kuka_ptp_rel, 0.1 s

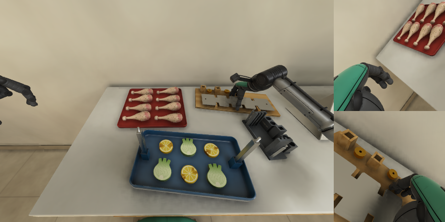R joints 56 50 -36 87 44 -71 30, 637 -345 35, 0 1 -100, 99 -14 0, 96, tips 15 -10 124, 21 103 125, 4 103 125, -13 104 122, -28 100 104. L joints 81 114 -56 123 111 -62 -9, 392 408 204, 1 0 -100, -94 34 -1, 64, tips 15 -7 124, 24 -86 126, 6 -86 126, -10 -40 66, -21 -39 59. Torso joints 198. Base. Head 0 34. Camera 167 0 428, 71 0 -71, 0 -100 0

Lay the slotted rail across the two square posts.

R: PTP_REL {A1 0.00, A2 -0.09, A3 -0.05, A4 -0.12, A5 -0.06, A6 0.07, A7 0.00}
L: PTP_REL {A1 -0.03, A2 -0.05, A3 0.02, A4 -0.03, A5 -0.03, A6 -0.01, A7 0.03}
L: GRIP(64.2)
